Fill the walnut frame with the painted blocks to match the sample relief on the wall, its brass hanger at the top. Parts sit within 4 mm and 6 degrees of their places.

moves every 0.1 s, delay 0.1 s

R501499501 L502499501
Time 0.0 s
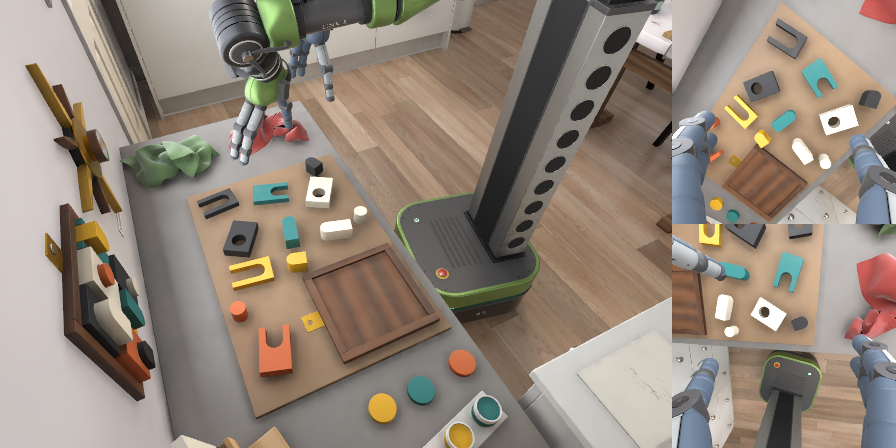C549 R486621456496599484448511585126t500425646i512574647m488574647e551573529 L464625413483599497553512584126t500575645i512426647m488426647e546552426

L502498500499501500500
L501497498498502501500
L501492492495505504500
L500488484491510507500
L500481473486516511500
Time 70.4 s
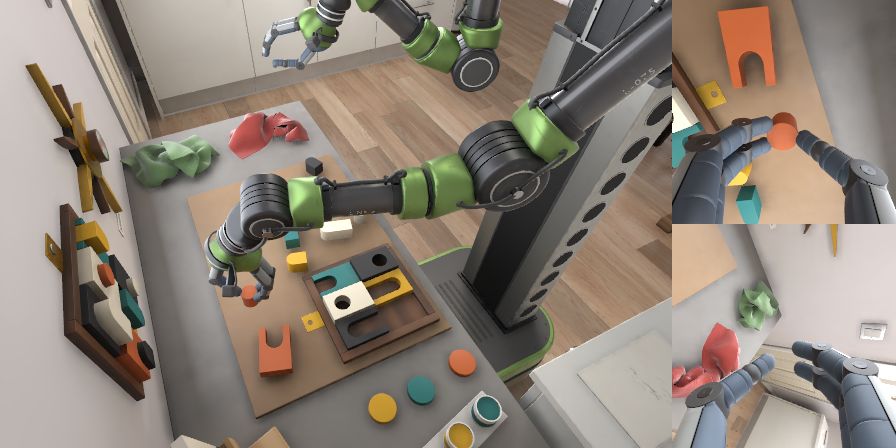C549 R464615473413550501450413501017t500483645i512516646m488517647e576619472 L462665353502600500400502505022t500520644i512481646m488481646e567607365

L579501505500503499500
L578504505500503499500
L569509505
L557514504501502499500
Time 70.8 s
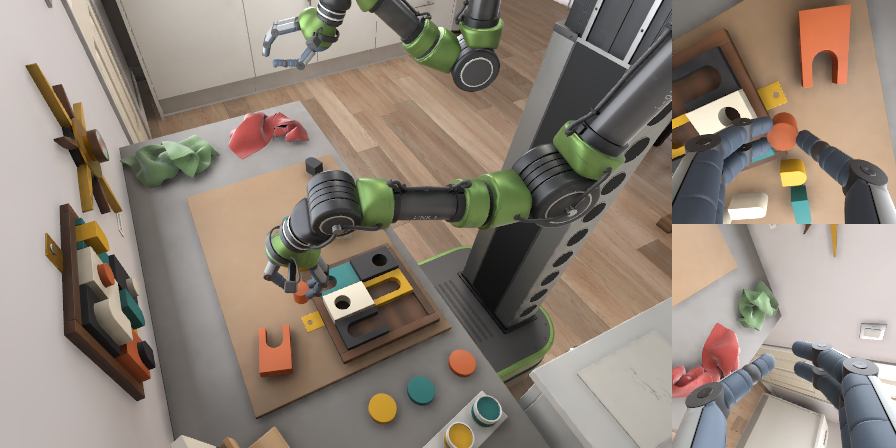C549 R464614473413550501450413501017t500483645i512516646m488517647e575619472 L487665354502600499400502508022t500520644i512481646m488481646e591617368

L539513502
L524511501
hold
hold
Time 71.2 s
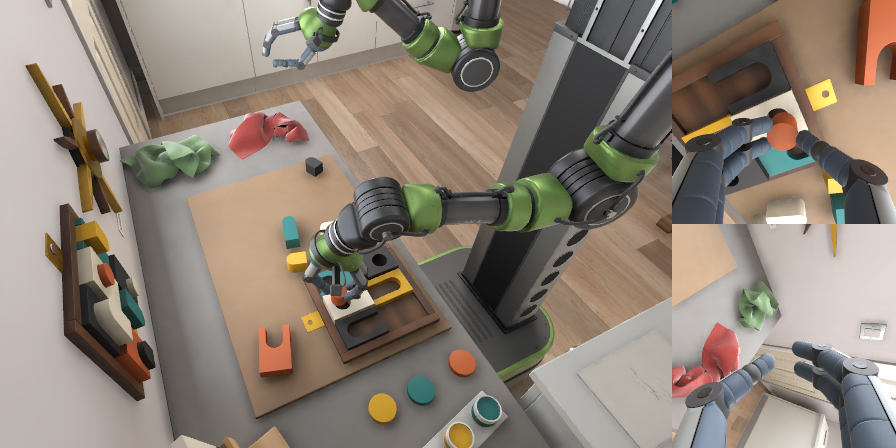C549 R464614473413550501450413501017t500483645i512516646m488517647e575619472 L499669355502600500400502509022t500520644i512481646m488481646e600618369

hold
L502500500
hold
hold
L501500500
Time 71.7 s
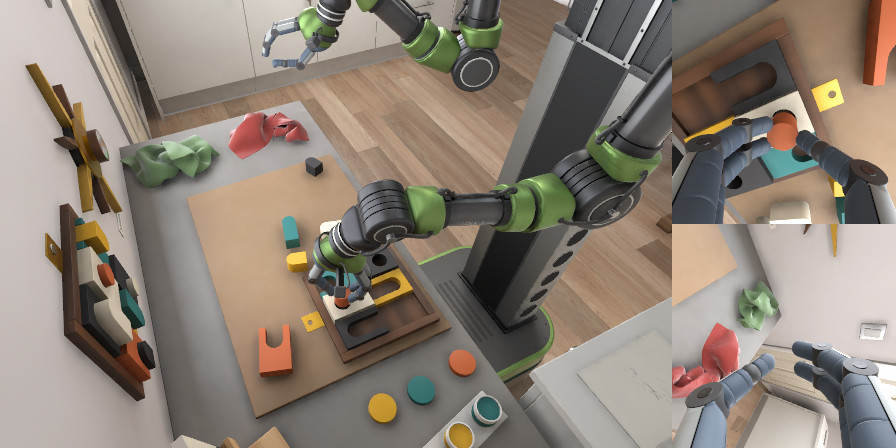C549 R464614473413550501450413501017t500483645i512516646m488517647e575619472 L500670355503600500400503509022t500520644i512481646m488481646e601618369

L501501500499500499500
L501503500
L501505500
L501507500
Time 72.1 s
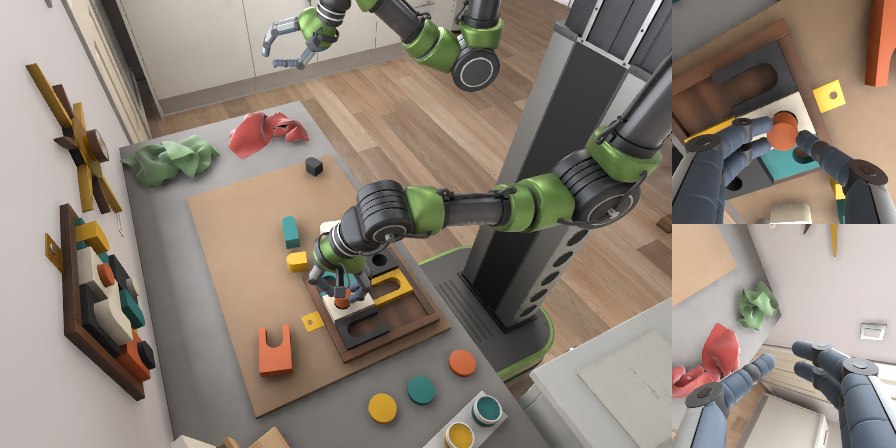C549 R464614473413550501450413501017t500483645i512516646m488517647e575619472 L500671355504600499400504509022t500520644i512481646m488481646e601618369

L501508500
L501509500
L501510500
L501509500
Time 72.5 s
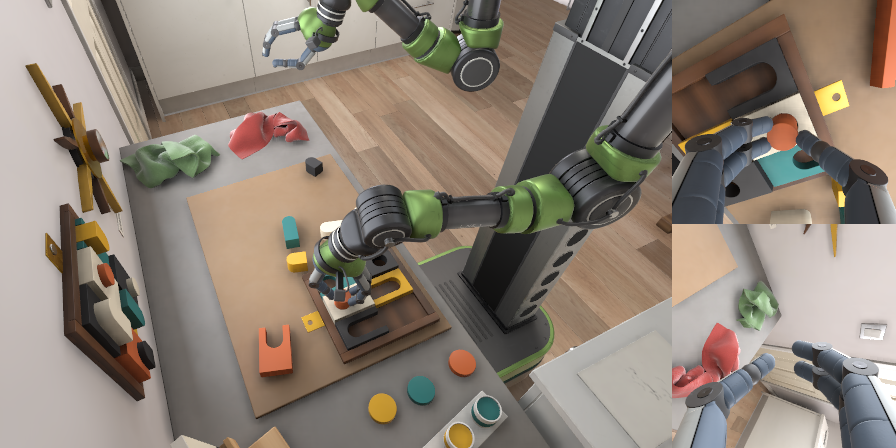C549 R464614473413550501450413501017t500483645i512516646m488517647e575619472 L500674355504600499400504509022t500520644i512481646m488481646e601618369

L501507500
hold
hold
L501500500
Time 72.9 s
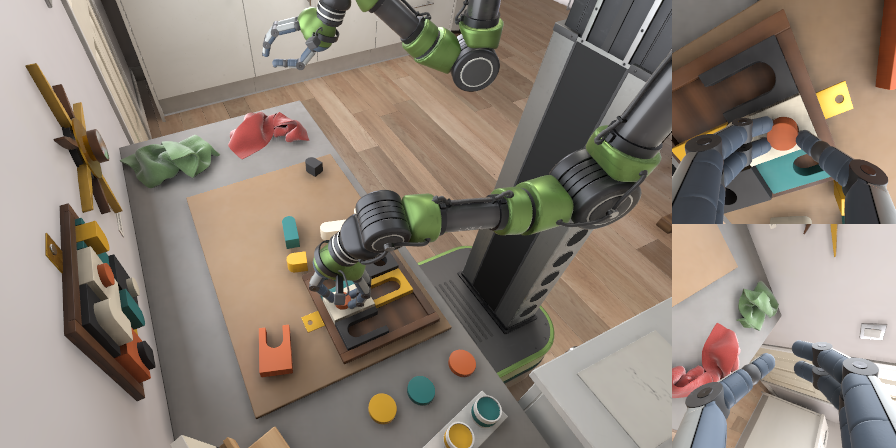C549 R464614473413550501450413501017t500483645i512516646m488517647e575619472 L500676355504600499400504509022t500520644i512481646m488481646e601618369

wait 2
L501499500t500496499i500504499m500504499
Lt500499500i500501500m500501500
L501498500t500502500i500498500m500498500
L501497500t500503500i500497500m500497500
L501494500t500503500i500496500m500496500
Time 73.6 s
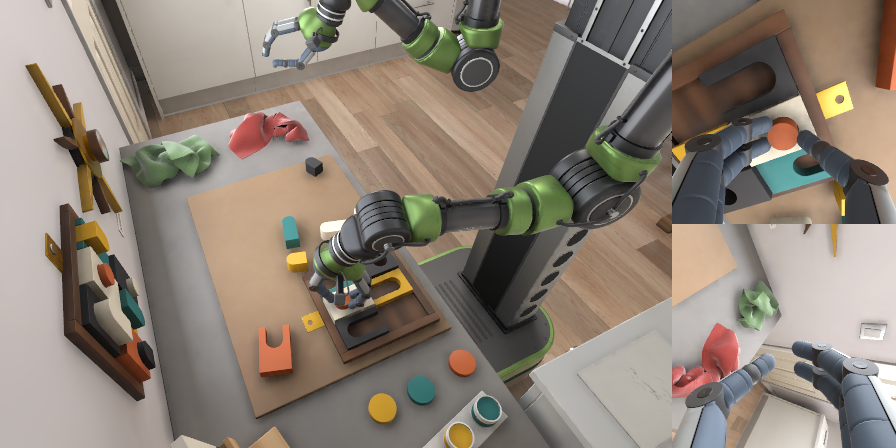C549 R464614473413550501450413501017t500483645i512516646m488517647e575619472 L500676355504600499400504509024t500522645i512480647m488480646e601618369

L501492500
L501492500t500502500i500497500m500497500
L501494500t500502500i500497500
L501496500t500502501m500498500
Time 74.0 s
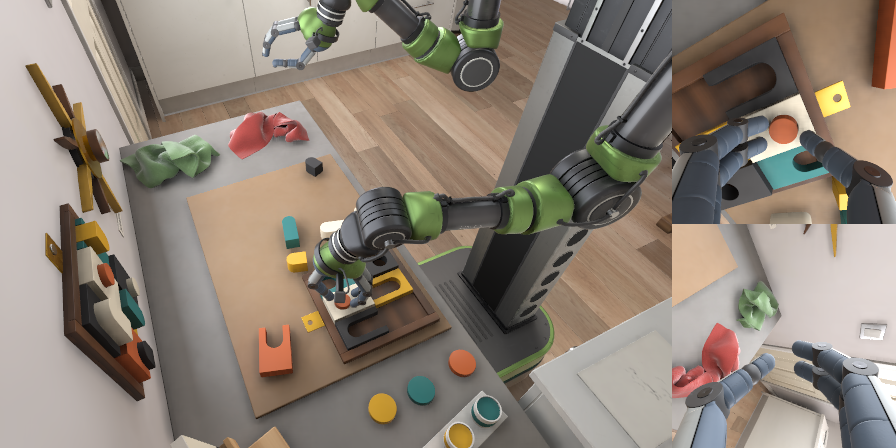C549 R464614473413550501450413501017t500483645i512516646m488517647e575619472 L501674354504600499400504509032t500525645i512476647m488476646e601618369

Lt500502501
hold
hold
hold
R501495500e499495500 L501495501e500495500
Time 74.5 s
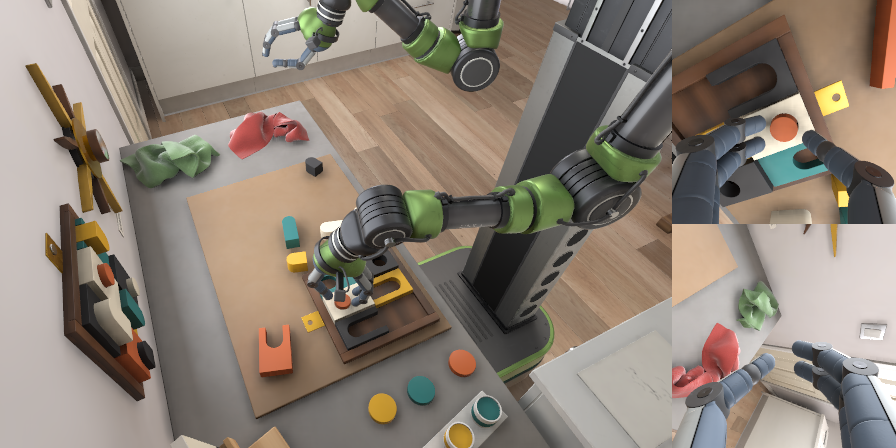C549 R464614473413550501450413501017t500483645i512516646m488517647e575619472 L501673354504600499400504509035t500527646i512474647m488474646e601618369

R501487500e499487500 L501487501e500487500
R501477500e498479500 L501477500e500479500
R501469500e496475500 L501470500e499474500
R501467500e496473500 L501467500e499473500
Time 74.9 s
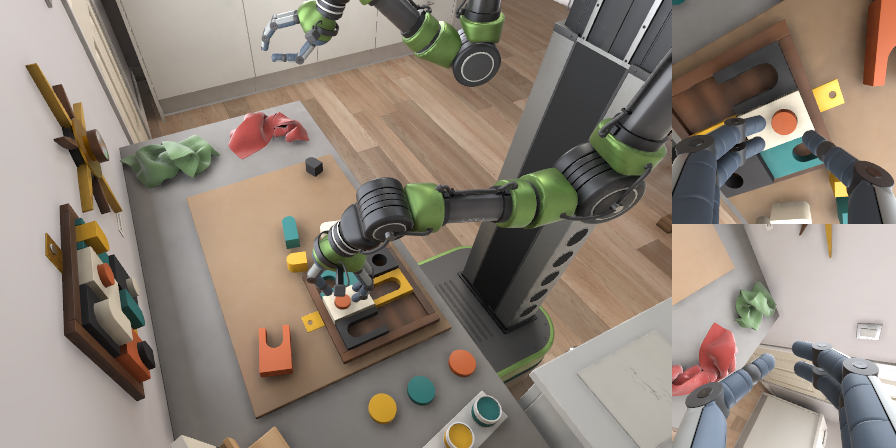C549 R464608473413550501450413501017t500483645i512516646m488517647e575614472 L500667355504600499400504509035t500527646i512474647m488474646e601613369

R501468500e496473500 L501468500e499472500
R501471500e498473500 L501470500e499473500
R501473501e500473500 L501473500e499473500
R501477501e503473500 L501477500e500473500
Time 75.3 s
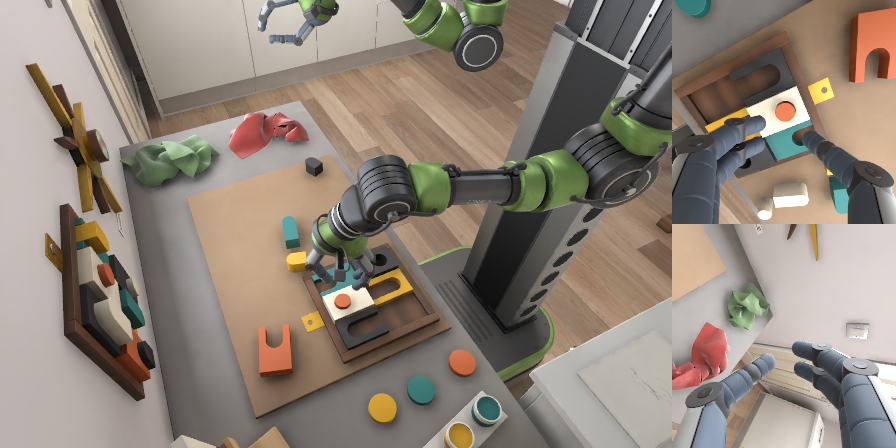C549 R464598473413550501450413501017t500483645i512516646m488517647e574605472 L500657355504600499400504509035t500527646i512474647m488474646e601604369

R502484500e505477500 L501484500e500477500
hold
hold
R501498500
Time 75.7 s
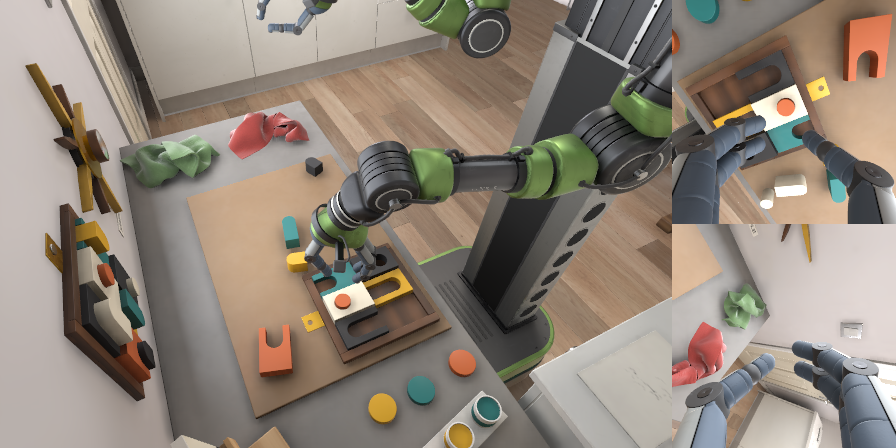C549 R464595473413550501450413501017t500483645i512516646m488517647e576599472 L501653355504600499400504509035t500527646i512474647m488474646e601598369

hold
hold
hold
L499499499500500502500t500495500i500505500m500504500
L496499497500499506500
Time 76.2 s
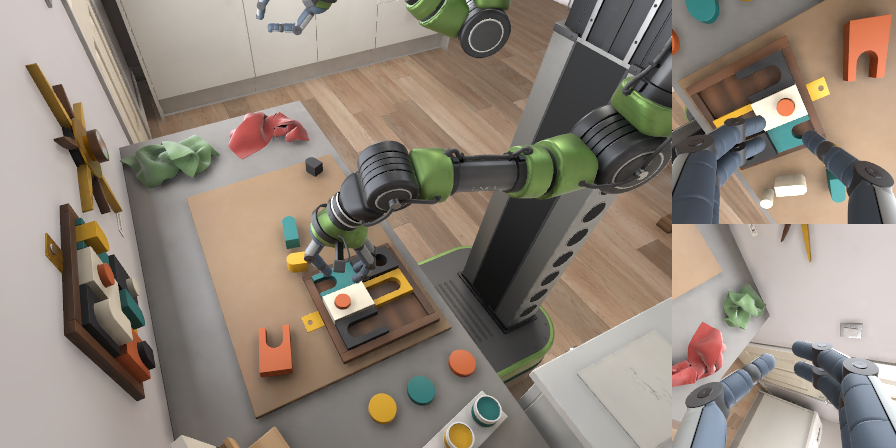C549 R464594473413550501450413501017t500483645i512516646m488517647e575599472 L500653355504600499400504509035t500527646i512474647m488474646e601598369

L488500490498497514500t500495500i500505500m500504500
L478503483497494520500t500495500i500505500m500504500
L465509474497490520500i500504500m500504500
L455517468499488514500t500499500i500501500m500501500
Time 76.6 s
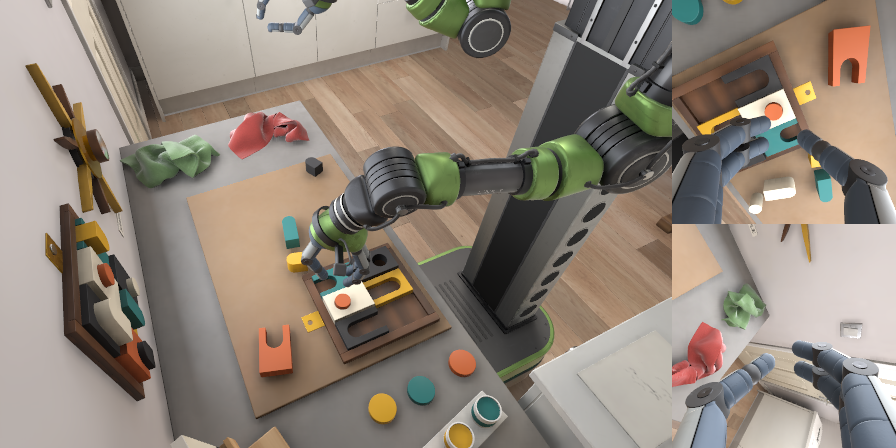C549 R464594473413550501450413501017t500483645i512516646m488517647e575599472 L495654351489599497401489505023t500520646i512480647m488479646e603599369

L451528466501488500500t500495498i500503499m500503499
R500500500 L452537468504489487500t500499500i500501500m500502500
L462538475505491482500t500496499i500503499
L474535483504494483500t500494498i500505499m500504499
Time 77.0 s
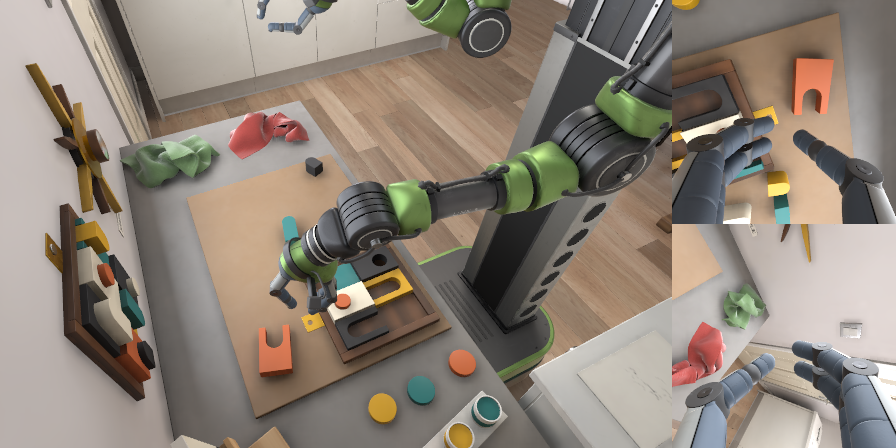C549 R464594473413550501450413501017t500483645i512516646m488517647e575599472 L479664340490599498401490492018t500517645i512482646m488482646e581593363

L488525491503496489500t500501500i500500501m500501500
L496515496t500503501i500499501
L501507499m500499501
hold
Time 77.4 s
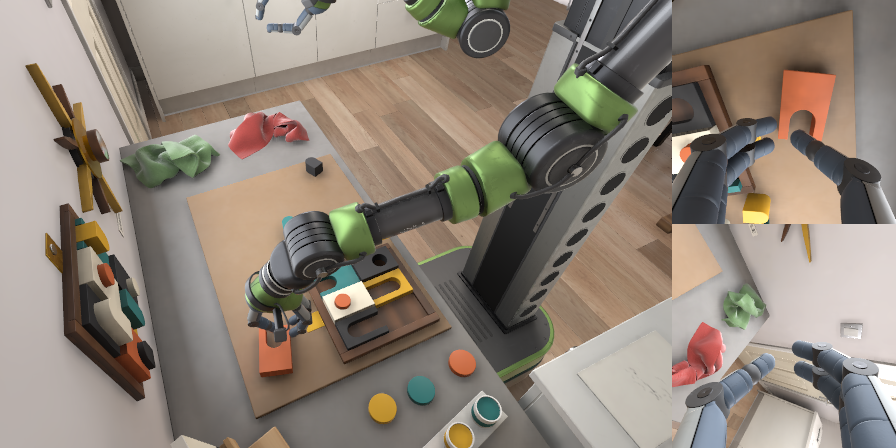C549 R464595473413550501450413501017t500483645i512516646m488517647e576599472 L474672337503600501401503487016t500517645i512484647m488483646e569587360

hold
hold
hold
hold
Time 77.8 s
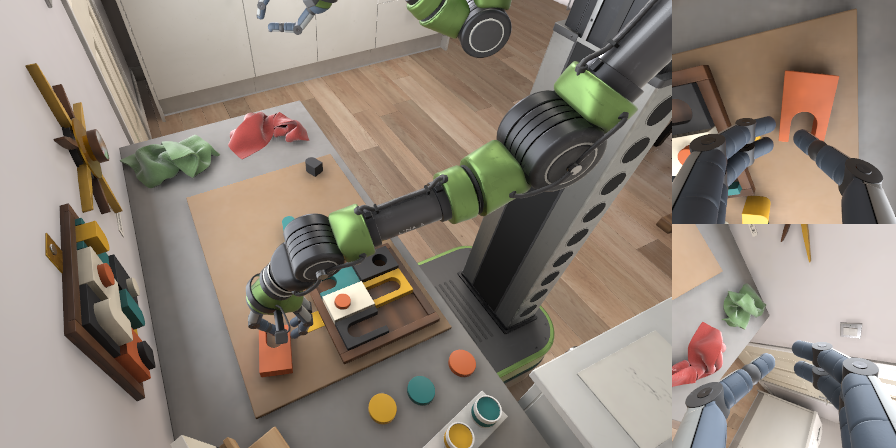C549 R464594473413550501450413501017t500483645i512516646m488517647e576599472 L474673337503600501401503487018t500518645i512483647m488483647e569587360

L501500500
L501502501499500500500
L501508501
L500514500
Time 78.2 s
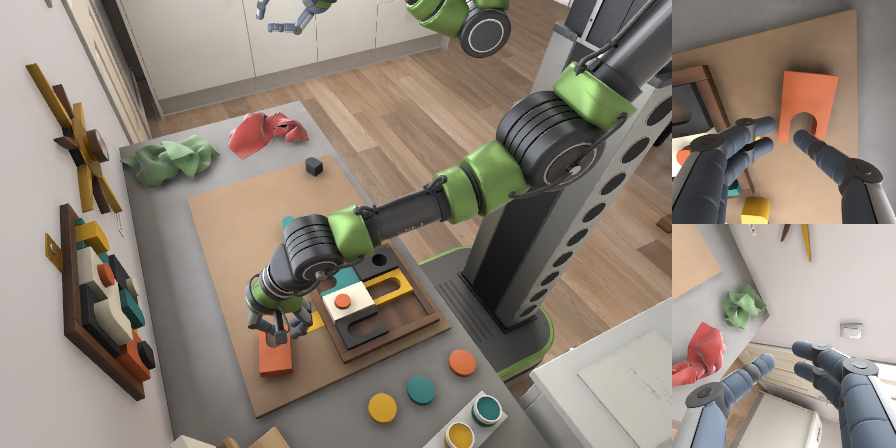C549 R464594473413550501450413501017t500483645i512516646m488517647e576599472 L474673337503600501401503487018t500518645i512483647m488483647e569587360

L500518500
L500518500
L501514500
L501509500
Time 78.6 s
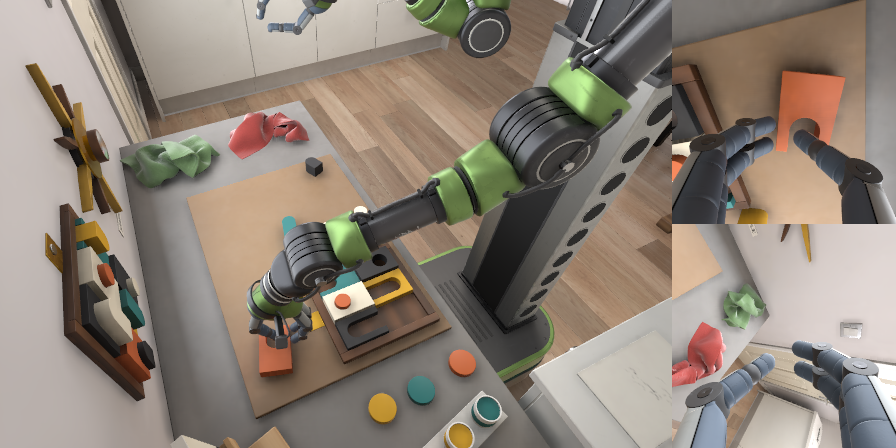C549 R464594473413550501450413501017t500483645i512516646m488517647e576599472 L474679337503600500401503487018t500518645i512483647m488483647e565584359

L501504500
hold
hold
hold
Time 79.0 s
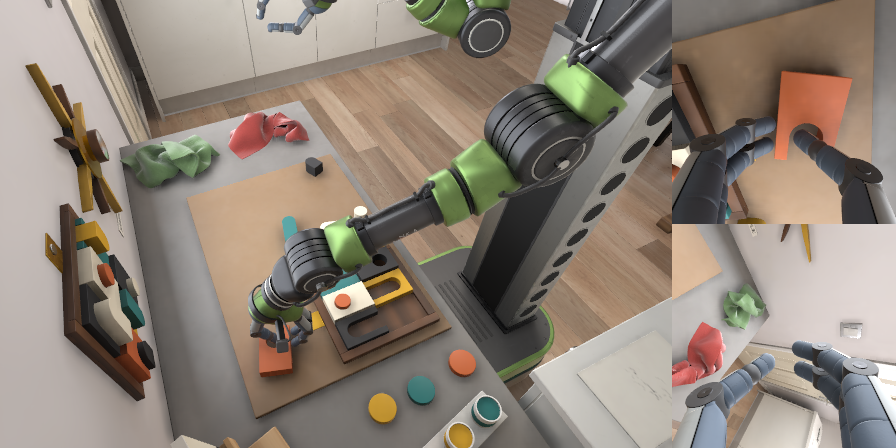C549 R464594473413550501450413501017t500483645i512516646m488517647e576599472 L474681337503600500401503487018t500518645i512483647m488483647e564584358

Lt500496500i500505500m500504500
Lt500495500m500505500
Li500505500m500505500
Lt500499500i500501500m500501500
Lt500497498i500504498m500502498
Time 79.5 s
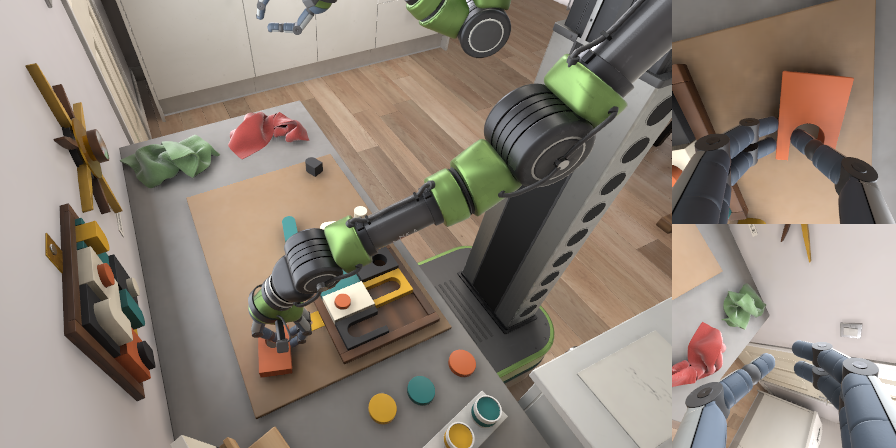C549 R464594473413550501450413501017t500483645i512516646m488517647e576599472 L474681337503600500401503487011t500515646i512487647m488487647e564584358

Lt500492496i500506497m500505497
Lt500490495i500508496m500507497
L501496500t500491496i500507497
L501491500t500492497
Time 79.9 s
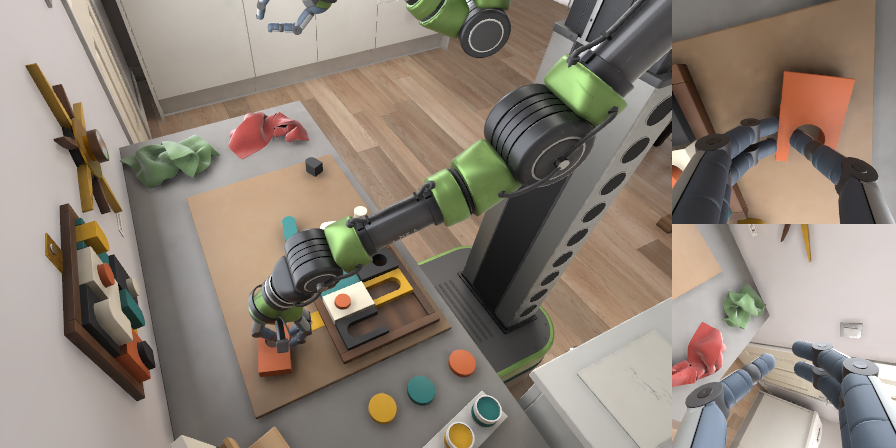C549 R464594473413550501450413501017t500483645i512516646m488517647e576599472 L474681337503600500401503487008t500513644i512488646m488487646e564584358

L502479501500501500500
L506468501500503500500
L515460503500508500500
L527460505500515500500
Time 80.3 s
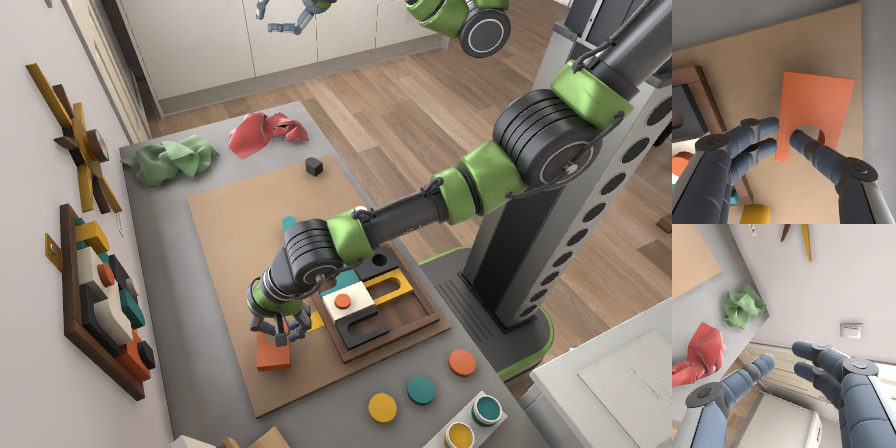C549 R464594473413550501450413501017t500483645i512516646m488517647e576599472 L475674337503600500401503489008t500513644i512488646m488487646e568586359

L543469508500525500500
L556481510500533500500
L567491513501539500500
L572496514501542500500
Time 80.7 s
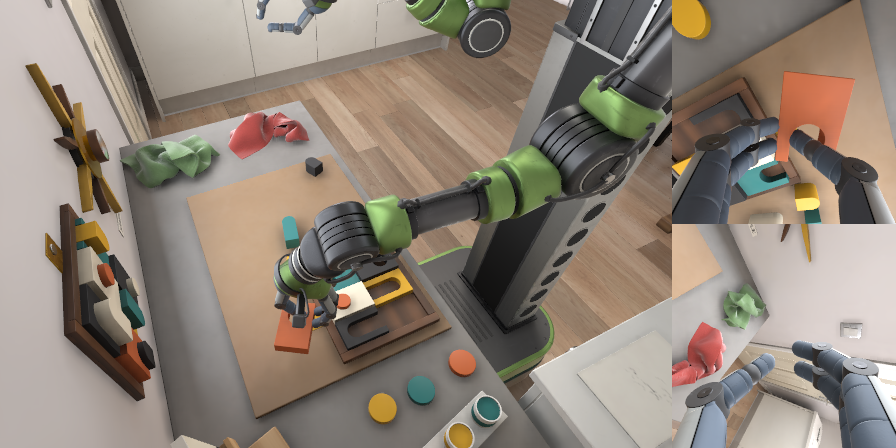C549 R464594473413550501450413501017t500483645i512516646m488517647e576599472 L492665340503600499403503522008t500513644i512488646m488487646e589595363

L574498514501544500500
L574500514500544500500
L573505514500544500500
L571511515501542500500
